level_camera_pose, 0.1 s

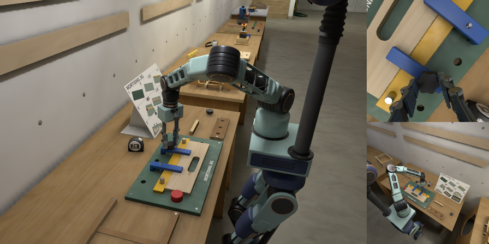R -45 691 1113, 0 100 0, -82 0 -57, 40. Base. Camera 1615, 1 47 88, 100 -2 0
R489673528500600500418500443040 B500500500

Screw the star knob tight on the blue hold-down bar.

R489673528500600500418500442054
